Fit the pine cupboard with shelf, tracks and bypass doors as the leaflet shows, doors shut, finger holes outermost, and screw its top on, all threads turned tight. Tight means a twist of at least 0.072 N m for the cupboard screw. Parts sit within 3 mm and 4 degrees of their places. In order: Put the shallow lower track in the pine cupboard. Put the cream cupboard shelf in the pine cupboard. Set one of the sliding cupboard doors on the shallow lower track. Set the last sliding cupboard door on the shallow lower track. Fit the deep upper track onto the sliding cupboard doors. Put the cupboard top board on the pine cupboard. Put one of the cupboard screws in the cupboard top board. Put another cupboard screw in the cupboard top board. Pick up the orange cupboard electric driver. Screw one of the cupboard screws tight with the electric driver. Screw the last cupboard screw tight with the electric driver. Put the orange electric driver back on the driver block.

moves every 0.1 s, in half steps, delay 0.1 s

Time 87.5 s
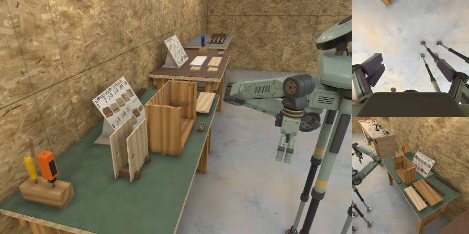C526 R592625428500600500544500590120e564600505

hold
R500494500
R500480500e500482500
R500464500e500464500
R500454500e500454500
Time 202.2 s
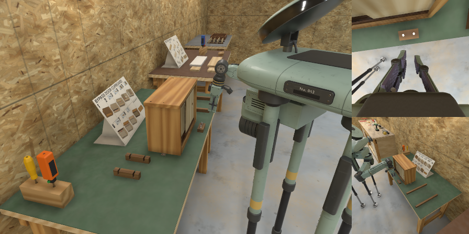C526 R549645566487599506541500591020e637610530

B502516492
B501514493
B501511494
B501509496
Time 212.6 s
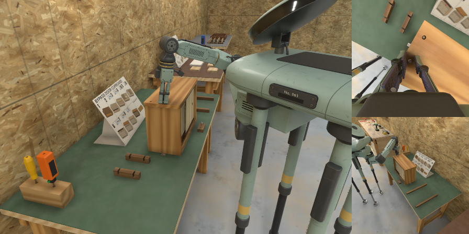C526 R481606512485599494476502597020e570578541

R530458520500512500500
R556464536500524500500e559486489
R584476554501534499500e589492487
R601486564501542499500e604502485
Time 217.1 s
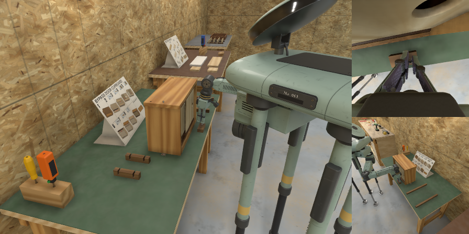C526 R535667577488599506545500589008e622617533

R503406508500502500500e493450502
R506386511e487440502
R506370514500502500500e482432502
R508366515500504500500e482434499
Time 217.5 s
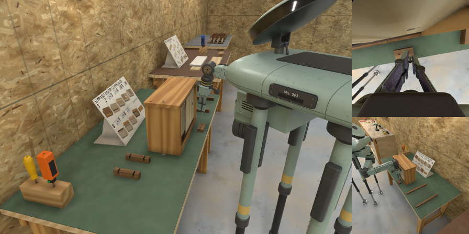C526 R536645579488599507546500589008e621606533

R508366515e476434499
R509366514499502499500e469430498
R508364515499504499500e462426497
R501366520500504500500e453428497
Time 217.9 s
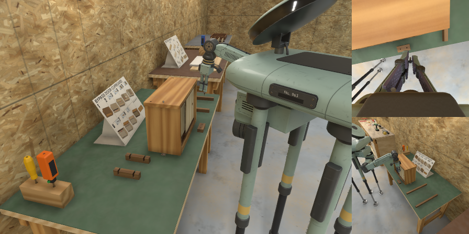C526 R537616582488599506548500588008e616591533

R488374527500506500500e438430502
R449410543500508500500e407444517
R412452560501510499500e378462528
R393488567501512499500e368482530
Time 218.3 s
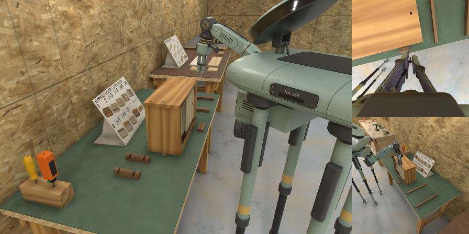C526 R531592589488599506552502586008e601577534

R393502565503512500500e369494523
R414514551506510500500e397502513
R438522538506508500500e428508510
R464530524e469512507
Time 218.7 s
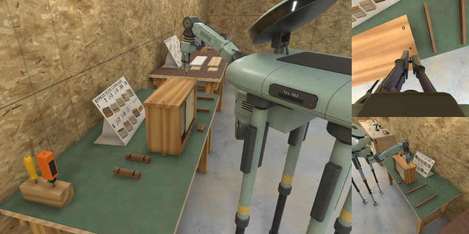C526 R510593601489599507558501581008e574575539

R486532512
R499520504
R501508501
hold
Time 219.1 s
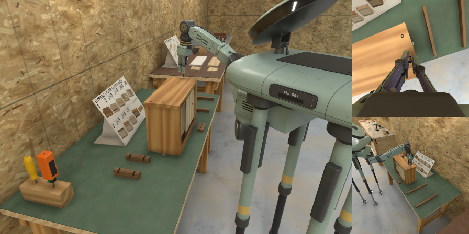C526 R507598603489599508559500581008e571577540

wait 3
R500502500
R500506500
R499508501497500500500
R499508501
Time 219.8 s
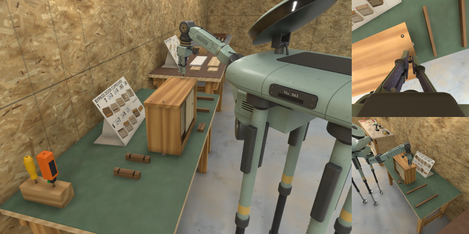C526 R507598603489599508559500581008e571577540

R500510500
R501510499
R500510500
R500510500
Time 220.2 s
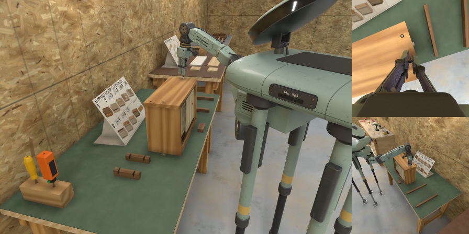C526 R507601603489599507559501581008e571579541

R500510500
R500510500
R500510500
R500510500
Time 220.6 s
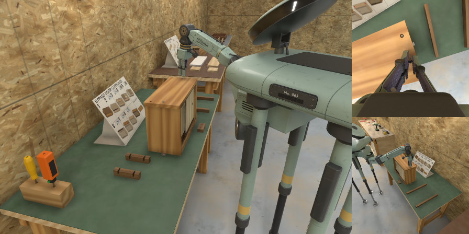C526 R507603603489599507559501581008e573580541

R500510500
R500510500
R500510500
R500510500
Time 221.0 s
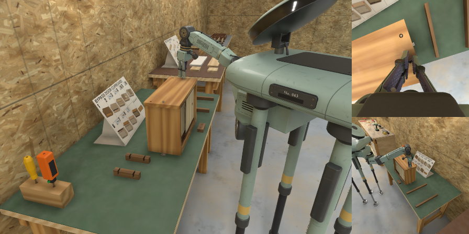C526 R507605603489599507559501581008e574581542

R500508500
hold
hold
R500500500501500501514
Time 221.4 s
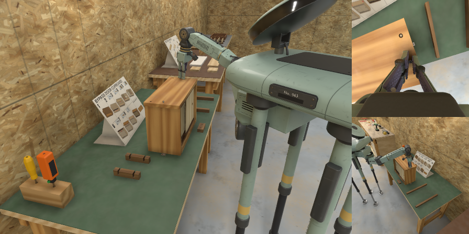C526 R507606603489599507559501581008e574582542

R500500500501500501512
hold
hold
R500500500
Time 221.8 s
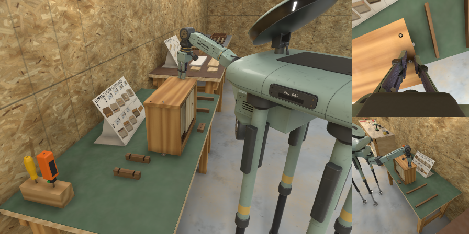C526 R507606603489599507559501581017e575582542

R500484500
R496466496500500500540
R479460472501500501540e493476490
R460466443503498503540e507476490
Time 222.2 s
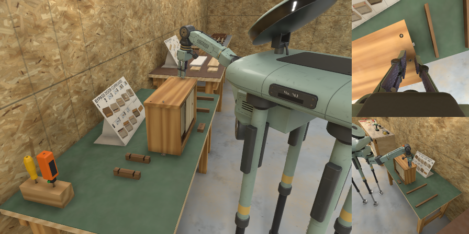C526 R507603603488599507559501581021e573580542

R445482418503496506538e517488494
R430496399503494508500e517496497
R424504394503494508500e510498498
R424504391503494508500e499496499
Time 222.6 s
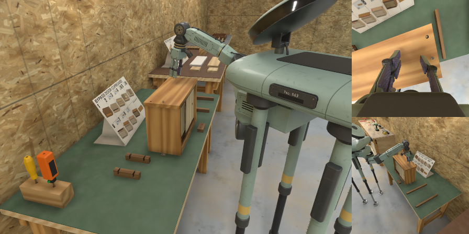C526 R495598587484598510557501582053e576577540

R424504391503494508500e487494499
R423504389503494508500e477494498
R421506391502494507500e462510506
R423506392502494507500e451518509
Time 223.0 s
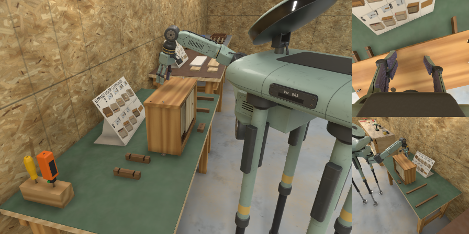C526 R479599563479597512553501585065e573576539

R423504392503494508500e449506502
R424502391503494508500e438508499
R423504389503494508500e428514498
R423506392503494508500e429506491
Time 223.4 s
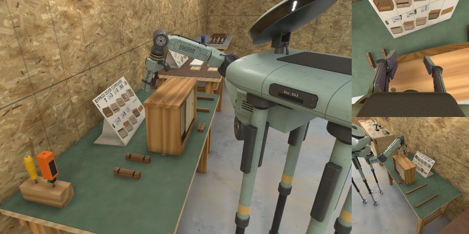C526 R464600542473595514550501587065e561578540

R424504391503492508500e424502484
R425504392503492508500e416512482
R424506394503494508500
R423504392503494508500
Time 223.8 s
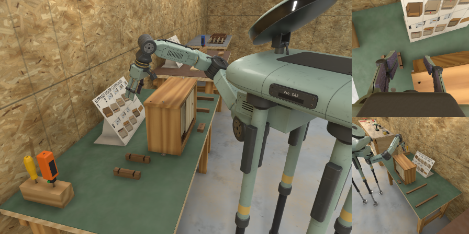C526 R446601515467593515545502589065e544579537

R424502391503494508500e409508459
R425504392503494508500e409514454
R424506394505494510500e416504443
R424504391505494510500e426494436
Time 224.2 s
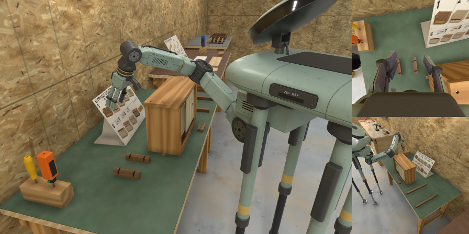C526 R429602492461591516541502591065e523580527

R424502391505494510500
R423502392505494510500e417518422
R424504394503494508500
R424506391503492508500
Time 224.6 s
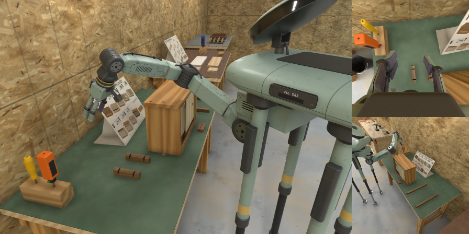C526 R414603471456588517538501593065e506581511

R424504394505492510500
R426508395503494511500e450502398
R427524399503494511500e457512402
R435544409505494510500e463524411
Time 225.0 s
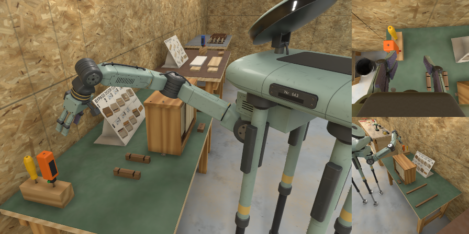C526 R396605444450585517533501595065e492583489

R454568438e474534449
R475580468502498504500e484538488
R490566493e493530513
R496546502
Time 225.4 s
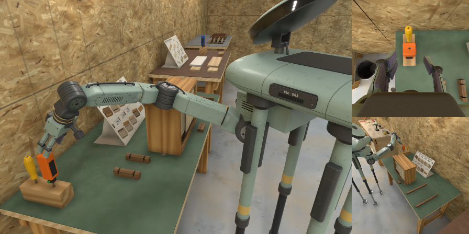C526 R386615430446582517530500595065e485589476

R499522504
hold
hold
hold
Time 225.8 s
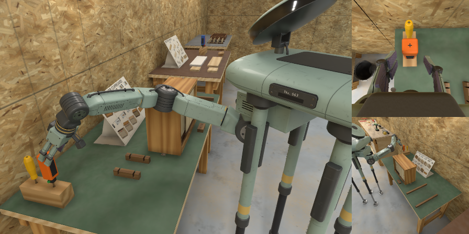C526 R385624430445582517530500595065e485592478

R493514502499498501500
R483528503
R475542507
R469550507500498500500
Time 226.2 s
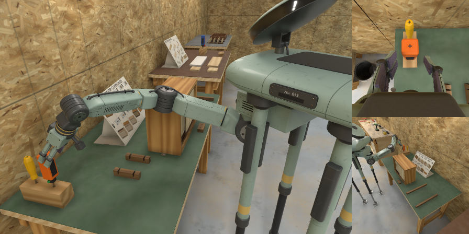C526 R384627430445582516529501596065e484594478

R465554508
R466552510
R473542508
R480528506499500501500e495508490
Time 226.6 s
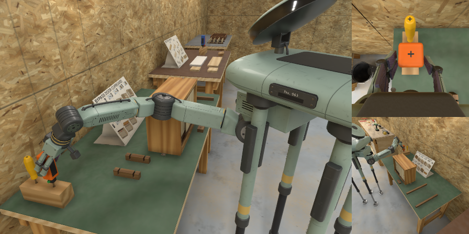C526 R376638432445582516528501596065e482601475

R489514503e498502496
hold
hold
R500500500500500500460
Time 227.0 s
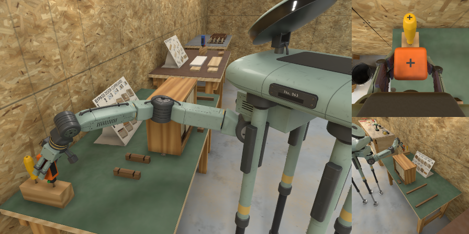C526 R374642433444582515528501596065e482602474

R500500500500500500460
R500500500500500500460
R500500500500500500460
R500500500500500500465
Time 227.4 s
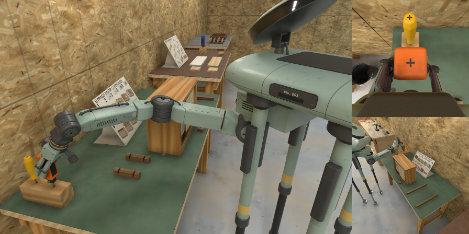C526 R374642433444582515528501596051e482602474

hold
hold
hold
hold
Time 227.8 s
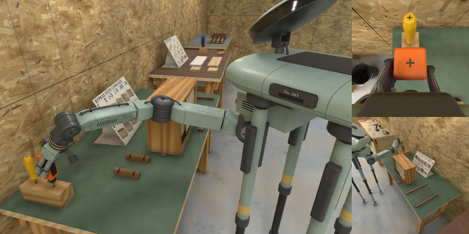C526 R374642433444582515528501596042e482602474

hold
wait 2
R500482500
R500460500
R501428501
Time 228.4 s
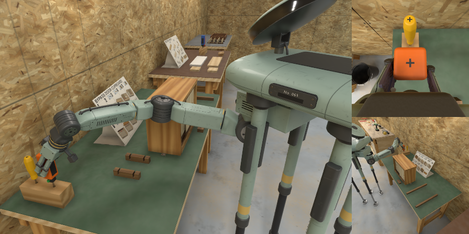C526 R374640433444582515528501596041e482602474

R504404504
R518398522500502500500e514448505
R535406544e521446542
R553424572501504501500e531456581
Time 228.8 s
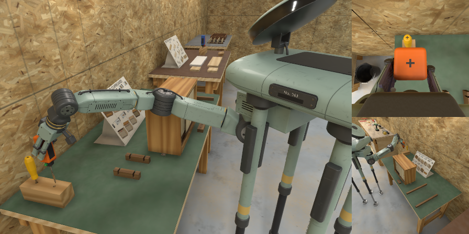C526 R376620436444582516529501596041e483594472

R568434591501506499500e542464602
R577442599500506497500e549468606
R576442598500506497500e557468597
R575444595501506499500e553486587
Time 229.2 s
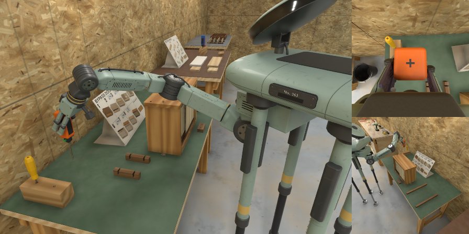C526 R391606455445581518532501595041e492585493

R577444596501506499500e551496580
R576442601500506497500e559490574
R576442598499506499500e563484567
R574442596500508500500e569480561
